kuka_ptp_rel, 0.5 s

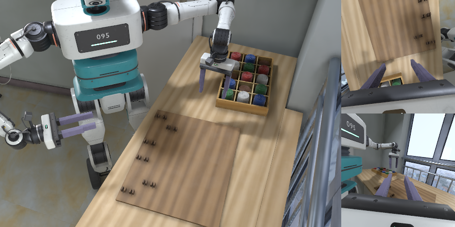R joints 66 69 -90 103 -1 58 -114, 398 -114 1040, -3 100 0, 100 3 0, 44. L joints 95 95 -89 125 -86 89 -11, 333 398 974, 8 -8 -99, -66 -75 0, 90. Torso joints 378. Base. Camera 1249 -84 1935, -65 21 -73, 31 95 0

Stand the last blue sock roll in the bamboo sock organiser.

R: PTP_REL {A1 0.25, A2 0.18, A3 0.06, A4 0.31, A5 -0.03, A6 -0.13, A7 0.30}
L: PTP_REL {A1 0.40, A2 -21.74, A3 -0.45, A4 -2.98, A5 0.15, A6 4.47, A7 11.05}
SET_torso({t1 -2.1})
